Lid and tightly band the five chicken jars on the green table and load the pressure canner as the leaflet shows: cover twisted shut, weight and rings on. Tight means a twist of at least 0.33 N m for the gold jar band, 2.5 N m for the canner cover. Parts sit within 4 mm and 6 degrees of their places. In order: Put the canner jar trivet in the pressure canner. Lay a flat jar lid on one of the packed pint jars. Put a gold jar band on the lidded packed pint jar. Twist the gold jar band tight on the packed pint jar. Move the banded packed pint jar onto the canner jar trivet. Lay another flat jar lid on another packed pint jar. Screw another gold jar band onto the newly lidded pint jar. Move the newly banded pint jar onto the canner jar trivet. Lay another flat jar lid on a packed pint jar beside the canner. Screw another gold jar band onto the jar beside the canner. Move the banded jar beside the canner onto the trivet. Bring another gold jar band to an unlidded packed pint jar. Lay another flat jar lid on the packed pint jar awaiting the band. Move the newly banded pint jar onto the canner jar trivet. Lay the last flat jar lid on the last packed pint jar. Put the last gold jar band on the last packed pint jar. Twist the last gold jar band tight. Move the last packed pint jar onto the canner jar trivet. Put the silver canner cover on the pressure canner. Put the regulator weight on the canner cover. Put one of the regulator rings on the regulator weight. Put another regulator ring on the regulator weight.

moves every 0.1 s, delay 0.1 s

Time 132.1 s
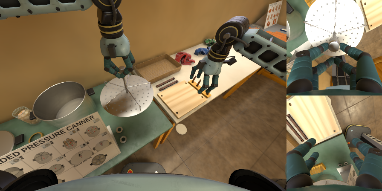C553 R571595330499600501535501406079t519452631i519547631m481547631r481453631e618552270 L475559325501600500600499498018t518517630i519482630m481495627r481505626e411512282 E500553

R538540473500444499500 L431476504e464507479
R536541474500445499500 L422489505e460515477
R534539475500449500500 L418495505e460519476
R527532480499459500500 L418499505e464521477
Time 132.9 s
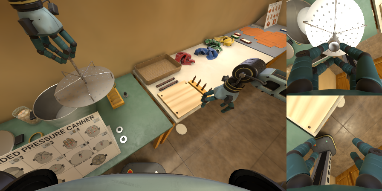C553 R590615318499600500596501472080t519452631i519547631m481547631r481453631e626555250 L424556330501600500600499498018t518517630i519482630m481495627r481505626e387524267 E500553

L425530504
L426533504
L427534504
L432535503
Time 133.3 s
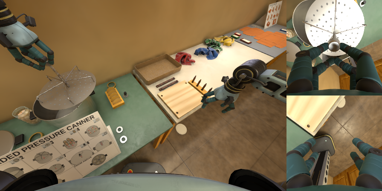C553 R590615318499600500596501472080t519452631i519547631m481547631r481453631e626555250 L402565332501600500600499497018t518517630i519482630m481495627r481505626e380534261 E500553

L440535503
L456530501
L471523500
L486513499
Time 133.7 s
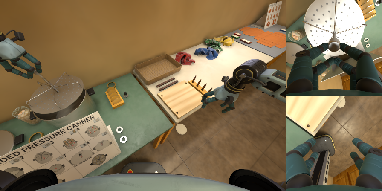C553 R590615318500600500596500472080t519452631i519547631m481547631r481453631e627555250 L382578334501600500600499497018t518517630i519482630m481495627r481505626e378539259 E500553

hold
hold
hold
L500499499
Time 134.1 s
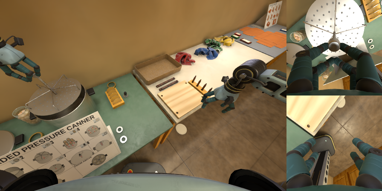C553 R590615318500600500596500472080t519452631i519547631m481547631r481453631e626555250 L380580334500600500600500497018t518517630i519482630m481495627r481505626e378540259 E500553

hold
hold
R501499498
hold
